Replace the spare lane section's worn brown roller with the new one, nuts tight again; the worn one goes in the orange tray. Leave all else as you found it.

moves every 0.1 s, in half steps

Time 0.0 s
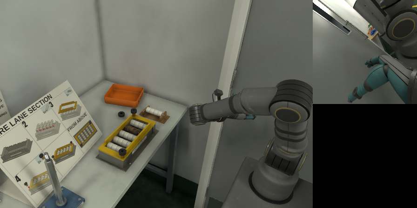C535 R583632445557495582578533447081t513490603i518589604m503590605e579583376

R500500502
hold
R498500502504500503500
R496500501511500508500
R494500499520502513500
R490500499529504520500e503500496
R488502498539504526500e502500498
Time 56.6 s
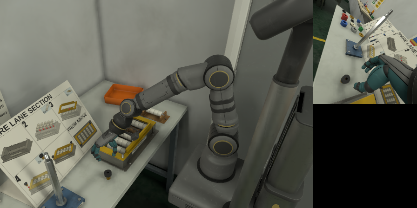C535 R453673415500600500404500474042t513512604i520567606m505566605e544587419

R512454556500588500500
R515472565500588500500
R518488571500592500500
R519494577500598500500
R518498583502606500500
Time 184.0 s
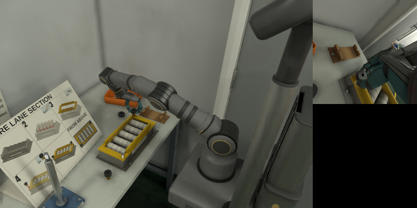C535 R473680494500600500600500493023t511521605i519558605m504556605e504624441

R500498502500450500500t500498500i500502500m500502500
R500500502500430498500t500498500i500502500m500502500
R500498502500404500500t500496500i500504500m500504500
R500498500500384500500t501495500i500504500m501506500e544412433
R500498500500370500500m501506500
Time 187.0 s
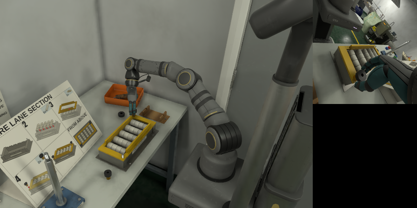C535 R473680494499600501498500400035t513515605i519563606m505563605e531626470

hold
hold
hold
hold
Rt500504500i501496500m500496500
R500500500500506500500t500505500i501495500m500495500
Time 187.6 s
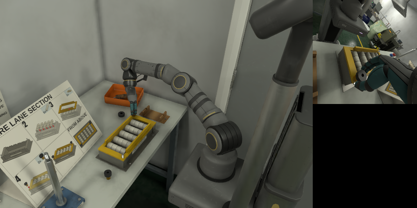C535 R473680494500600500508500400030t513518605i520561606m505560606e528629470

R500500500500516500500t500505500i500495500m500495500
R500500500500528500500t500505500i500494500m500494500
R500498500500548500500t500502500i500494500m500494500
R500498500500568500500t500499500i500496500m500494500
R500498500500592500500t501506499i499497499m500498499
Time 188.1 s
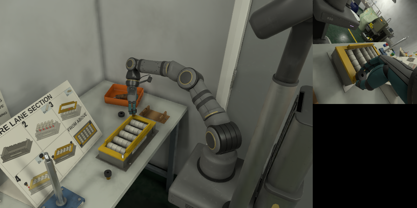C535 R473680494500600500479500402024t512519605i521556606m505555606e533624471

R502498500500612500500t502518495i498493497m500494496
R502498502500624500500t504528491i498489496m499490495
R502498500500628502500t504528490i498488496m499489495
R500498500500630502500t505528490i498487496m499488495
R500498498500630502500
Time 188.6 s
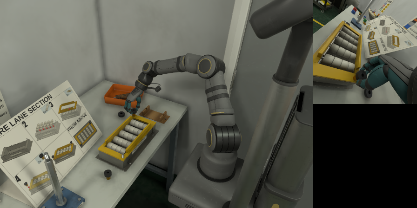C535 R473680494500600500407501462021t511522605i520555605m504554605e551603461

R500498498500630500500
R500498498500628500500
R500500498500622500500
R500500498502614500500
R500500498502602500500
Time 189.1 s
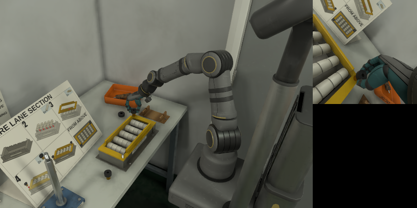C535 R474681494501600500408501539020t511522604i520556605m504554605e549592445

R498500498502590500500
R498498498500582502500e451490430
R498498498500578500500
R498500498502578500500
R498498500502572500500
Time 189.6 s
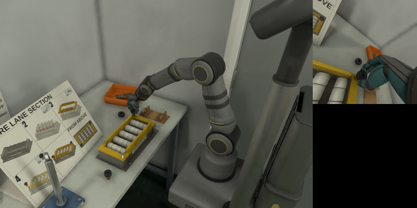C535 R474681494500600499445501583020t509523604i520556605m504555605e539590430

R498498500504552501500
Rt509526490i498486496
hold
hold
Rt511526490i498486495
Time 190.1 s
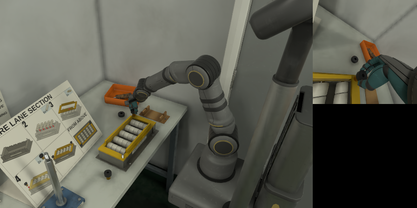C535 R474681494500600500460500591020t508523604i520555605m505556605e534591426

hold
R498498500500518498500
R498498500500544500500e475510490
R498498500500552500500t512527489
R498498500500538500500
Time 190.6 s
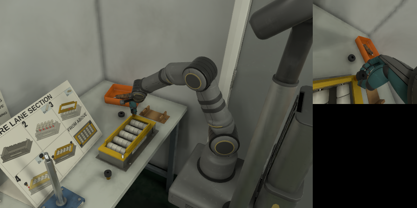C535 R474681494500600500479500598020t508523604i520555605m505556605e532592425

hold
hold
Rt514527489m500486494
hold
R498498500500508500500
R498498500500532500500
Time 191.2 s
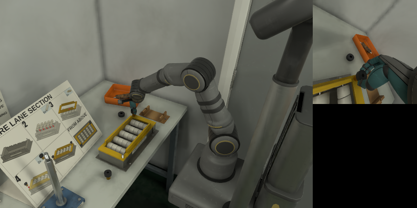C535 R474681494500600500484500599020t508523604i521555605m506556605e530592424

R498498500500552500500
R498498500500548500500t515527489i497486495
hold
Rt517527489
hold
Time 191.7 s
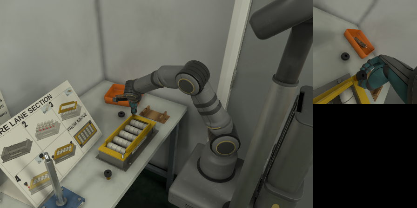C535 R474681494500600500506500600020t508523604i521555605m506556605e526594423

hold
R498498500500530500500
R498498500500552500500
R498498500500552500500
R498498500500534500500
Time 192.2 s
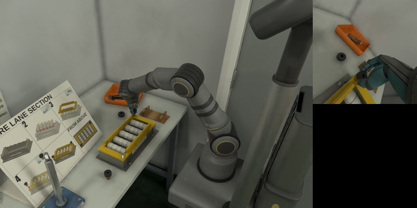C535 R473681494500600500528500596020t514523604i520554605m506557606e522597423

hold
Rt511526489m498483493
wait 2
Rt506514496i498493498m500491497
Rt499500500i500501500m501500500
R504496499t500499500m501501500
Rt500498500i500502500m500501500
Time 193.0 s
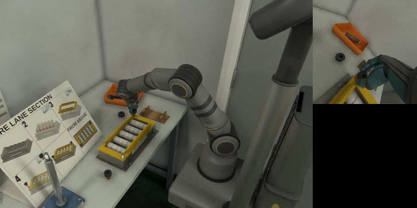C535 R473680494500600500531500595023t514522605i521556605m506559606e521598423

R504498501t501498500i500502500m500501500
Rt501497500i500502500m500502500
Rt500492500i499508500m500508499
Rt499491500i499511500m500508499
Rt499493500m500505499
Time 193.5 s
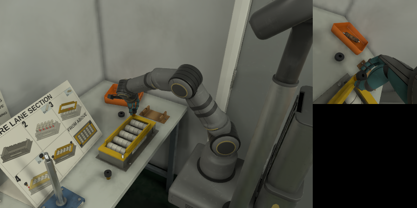C535 R473680494500600500532500595037t514515605i520564606m506566606e521598423

Rt499497500i500504500
Rt499499500i500500499
Ri500499500
Ri500499500
R500496502
R500482500500498500500
R500456498500494500500
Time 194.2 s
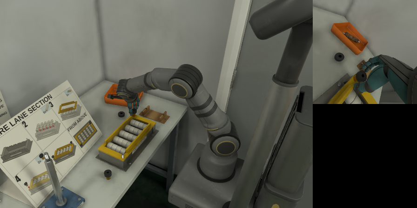C535 R473679494500600500531500595043t513512605i520567605m506567605e522597423

R493440475500478500500
R484438441500456500500
R476454402500428500500
R467476374500406500500
R465492362500390500500
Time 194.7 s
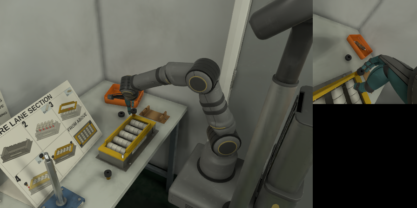C535 R470669481500600500497500600043t513512605i520567605m506567605e535590419

R463500361498382500500
R464502368498378500500
R466502372498378500500
R468502382498384500500
R472502395498394500500
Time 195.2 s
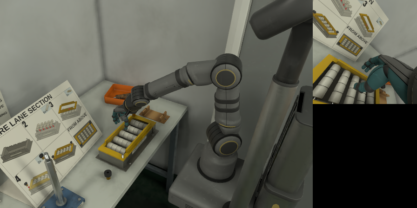C535 R463670453501600500422500563043t513512605i520567605m506567605e551586419

R475502406498404500500
R474502410498408502500
R473502407498408502500
R470502399498406502500
R466504384498398502500
